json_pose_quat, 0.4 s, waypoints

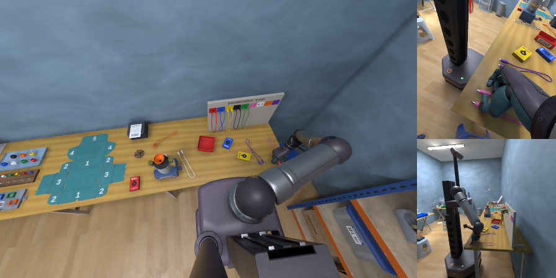R 307 -366 -1, -32 -12 -94, -12 99 -8, 10, tips 18 30 106, 17 65 108, 6 44 74, -10 40 66, -22 40 60. Base. Camera 9 145 901, 51 -5 -86, -10 -99 0
{"arm": {"position": [0.307, -0.366, -0.001], "rotation": [0.164, 0.053, -0.984, 0.051], "gripper": 0.010, "thumb": [0.018, 0.030, 0.106], "index": [0.017, 0.065, 0.108], "middle": [0.006, 0.044, 0.074], "ring": [-0.010, 0.040, 0.066], "little": [-0.022, 0.040, 0.060]}, "base": [0.000, 0.000, 0.000]}

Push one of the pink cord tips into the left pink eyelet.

{"arm": {"position": [0.311, -0.350, -0.006], "rotation": [0.165, 0.060, -0.984, 0.009], "thumb": [0.017, 0.029, 0.107], "index": [0.018, 0.065, 0.108], "little": [-0.021, 0.040, 0.060]}}
